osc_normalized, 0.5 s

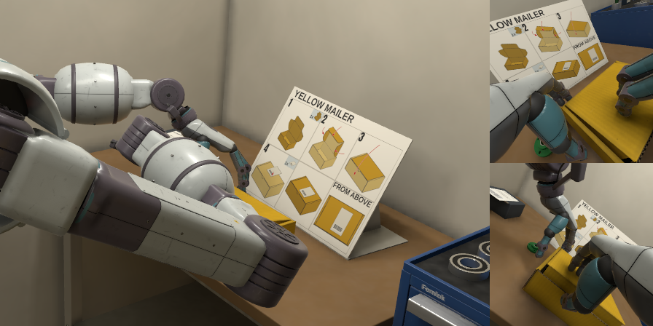R 716 148 109, 31 -2 -95, 94 12 31, 51, tips 21 23 153, 30 95 155, 6 95 155. L 831 224 75, -14 -28 -95, -89 46 -1, 100, tips 21 2 153, 30 -118 155, 5 -118 154. Base. Camera -324 -1127 873, 63 68 -38, 75 -65 7

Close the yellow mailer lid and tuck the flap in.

[-0.032, -0.002, 0.052, 0.000, 0.000, 0.000, 0.17, 0.000, 0.000, 0.000, -0.007, -0.003, -0.005, 0.000, -0.006, -0.005, 0.060, 0.166, 0.138, 0.000, 0.000, 0.000, -0.67, 0.000, 0.000, 0.000, 0.000, 0.000, 0.000, 0.000, 0.000, 0.000, 0.000, 0.000, 0.000]
